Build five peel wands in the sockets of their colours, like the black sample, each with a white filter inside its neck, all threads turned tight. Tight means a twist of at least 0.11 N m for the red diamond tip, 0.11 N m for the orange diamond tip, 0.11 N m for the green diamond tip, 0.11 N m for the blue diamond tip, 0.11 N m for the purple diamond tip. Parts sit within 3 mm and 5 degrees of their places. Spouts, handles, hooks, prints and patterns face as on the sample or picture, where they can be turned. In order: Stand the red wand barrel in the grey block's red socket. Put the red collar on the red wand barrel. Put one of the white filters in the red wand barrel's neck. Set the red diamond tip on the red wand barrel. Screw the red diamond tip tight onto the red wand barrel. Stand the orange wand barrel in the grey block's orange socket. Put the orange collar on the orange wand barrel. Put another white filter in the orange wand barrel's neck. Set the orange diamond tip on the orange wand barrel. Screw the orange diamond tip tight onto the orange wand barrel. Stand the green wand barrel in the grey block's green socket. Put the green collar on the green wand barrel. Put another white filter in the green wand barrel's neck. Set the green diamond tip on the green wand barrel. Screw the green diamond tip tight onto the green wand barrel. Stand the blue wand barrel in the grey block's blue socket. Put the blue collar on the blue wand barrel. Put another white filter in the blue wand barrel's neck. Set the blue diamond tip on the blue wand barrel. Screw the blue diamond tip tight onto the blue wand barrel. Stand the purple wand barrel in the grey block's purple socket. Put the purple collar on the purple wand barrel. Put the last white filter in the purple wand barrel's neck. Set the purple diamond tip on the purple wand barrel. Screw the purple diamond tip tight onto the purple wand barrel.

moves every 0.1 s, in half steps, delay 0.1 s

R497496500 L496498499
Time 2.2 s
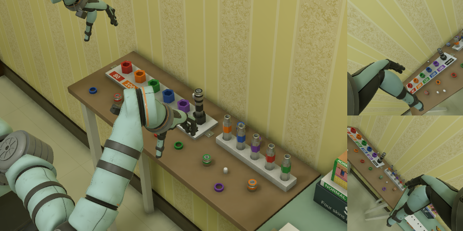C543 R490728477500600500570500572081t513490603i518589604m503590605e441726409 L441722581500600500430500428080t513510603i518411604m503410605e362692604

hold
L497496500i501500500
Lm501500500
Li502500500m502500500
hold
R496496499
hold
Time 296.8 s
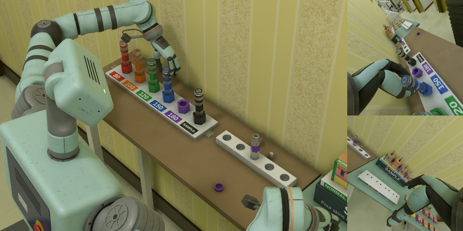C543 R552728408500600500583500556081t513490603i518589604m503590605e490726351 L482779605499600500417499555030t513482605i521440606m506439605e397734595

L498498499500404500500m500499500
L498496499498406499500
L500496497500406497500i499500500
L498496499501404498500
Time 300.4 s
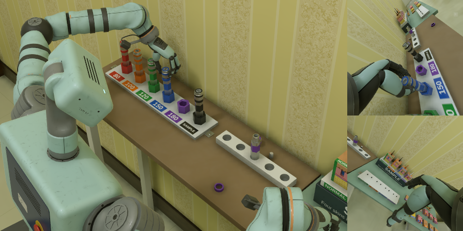C543 R552728408500600500583500556081t513490603i518589604m503590605e491726352 L482779605500600500411500546020t513478605i520445605m506445605e393731595

L498496499500594500500
L498496499502576501500
L498498499502554501500
L498496499502530501500
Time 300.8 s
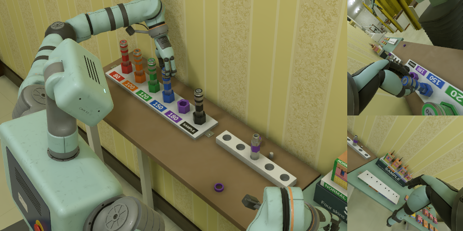C543 R552728408500600500583500556081t513490603i518589604m503590605e490726351 L483779605500600499450501587020t513478605i520445605m506445605e408737596

Lt500490498i499505499m500504500
Lt500492498i499504499m500503500
L496496499500500500500
Li499505499
hold
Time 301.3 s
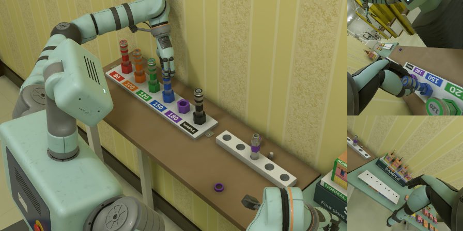C543 R552728407500600500583500556081t513490603i518589604m503590605e490726351 L483779605500600500462500593021t513478605i520445606m506444606e412737595

Lt500494499i499504499m500503499
L498498499500498500500t500498500i500501500m500501500
L498498499500494500500t500501500i500499500m500499500
L498496499500490500500t500501500i500498500m500498500
L498496499500484500500t500502500i500498500m500498500
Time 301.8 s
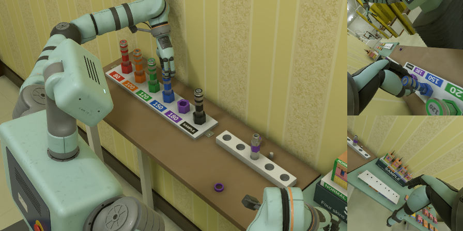C543 R552728407500600500583500556081t513490603i518589604m503590605e490726351 L483779605500600499461501592022t513479605i520445606m506444606e412737595

L497498500500466500500t500502500i500497500m500497500
L496498499500444500500t500504500i500495500m500495500
L496496499500418500500t500503500m500496500
L497498498500400500500
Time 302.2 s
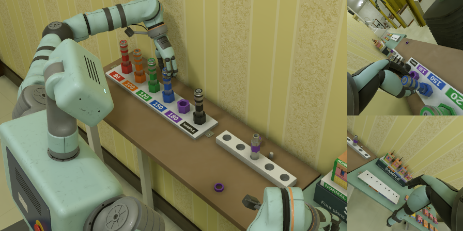C543 R552728408500600500583500556081t513490603i518589604m503590605e490726351 L483779605499600499443500582027t513481605i520442606m506441606e404736596

L498498499501392498500e426456489
L498498499501392498500
L498496499501394498500
L500496497500396500500
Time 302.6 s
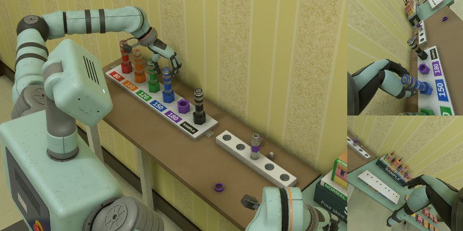C543 R552728407500600500583500556081t513490603i518589604m503590605e490726352 L482779605499600500401499511033t513483605i520438606m506438606e389728594

L500498497500396500500
L500496500501392498500
L499494502501390498500
L499496502503390500500
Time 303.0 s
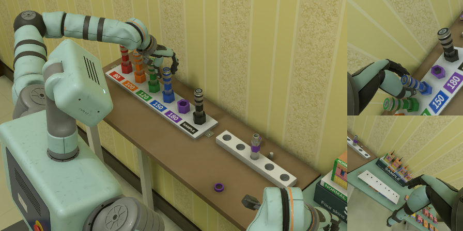C543 R552728408500600500583500556081t513490603i518589604m503590605e491726352 L482779604499600499422499437033t513483605i520438606m506438606e390725594

L499496502502390501500
L500496500502392501500
L498496499503412502500e583480493
L498496499503434502500
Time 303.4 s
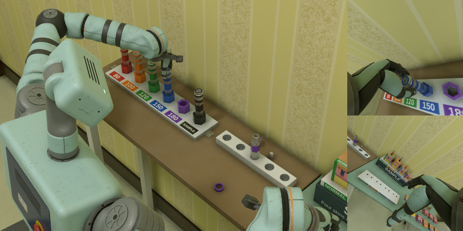C543 R552728408500600500583500556081t513490603i518589604m503590605e491726352 L483779605501600499493499400033t513483605i520438606m506438606e407724595

L497496500502462501500
hold
hold
hold
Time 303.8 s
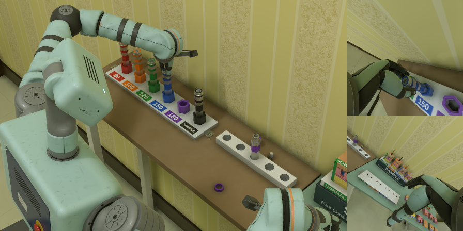C543 R552728407500600500583500556081t513490603i518589604m503590605e490726351 L483779605500600501525501403033t513483605i520438606m506438606e415721593

hold
hold
L497496498500502500500t500493500i500507500m500506500
L497498498500506500500
L497498500500510500500t500493499i500507499m500506499
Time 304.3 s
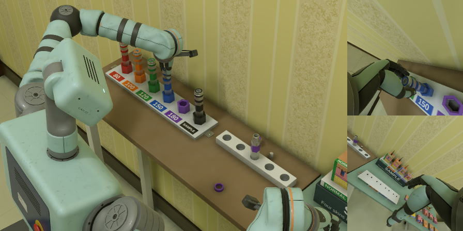C543 R552728407500600500583500556081t513490603i518589604m503590605e490726351 L483779605500600501524501403031t513483605i520439606m506439606e415721593

L497498500498514499500i500506499m500507499
L497496500500530500500i499504499m500502499
L497498500500550500500t501492498i499505499m500502499
L497498500498570499500t501487497i499506498m499503498
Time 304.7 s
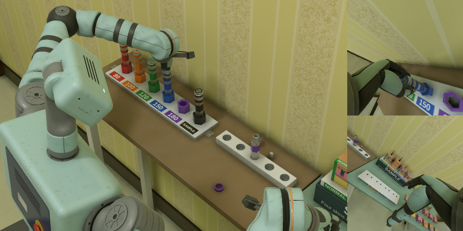C543 R552728407500600500583500556081t513490603i518589604m503590605e490726351 L483779605500600500510500401021t513479605i521445606m506445605e412722594

L497496500498586499500m499504498
L497496500500594500500
L497496500500596500500m500504499
L497498500498596499500t500489497
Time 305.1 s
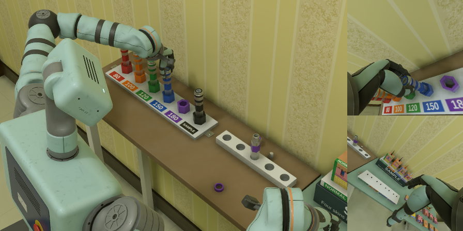C543 R552728407500600500583500556081t513490603i518589604m503590605e490726351 L483779605499600500452500412020t513477604i520445605m505445605e397725595

L497498500498596499500i499507498
L497496500498596499500
L497496500497594498500
L497498500497594498500
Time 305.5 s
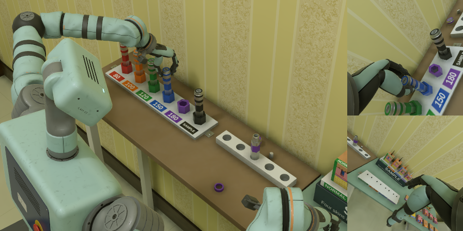C543 R552728407500600500583500556081t513490603i518589604m503590605e490726351 L482779605499600500409499459020t513477604i521444605m505445605e388725593

L500496500498594499500
L500496500500596497500
L498496499500596497500
L498496499500594500500e574528508
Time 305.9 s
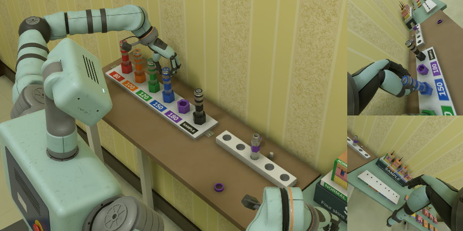C543 R552728408500600500583500556081t513490603i518589604m503590605e490726351 L483779605500600500407500537020t513477604i521444605m505445605e393731595

L500496497500592500500
L500496497500576500500
L498496499502554501500
L497496498502530501500
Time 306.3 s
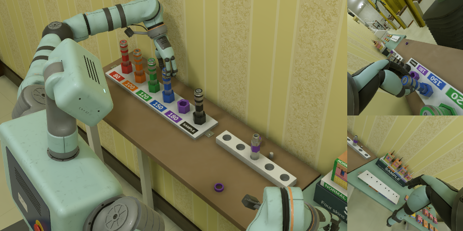C543 R552728408500600500583500556081t513490603i518589604m503590605e490726351 L483779605500600499449501586020t513477604i521444605m505445605e408737596

hold
hold
hold
L497496500500498500500t500492498i499505499m500503499
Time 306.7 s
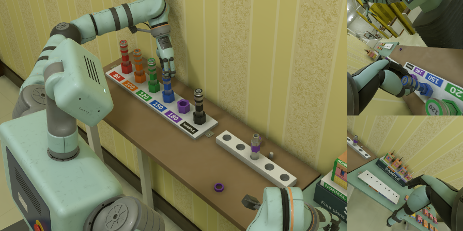C543 R552728408500600500583500556081t513490603i518589604m503590605e490726351 L483779605500600499461501592020t513477604i521445605m505445605e412737595

L498496499500494500500t500497500i500502500m500501500
L498496499500490500500t500501500i500499500m500499500
L498496499500484500500t500501500i500499500m500499500
L497498498500466500500t500502500i500498500m500498500
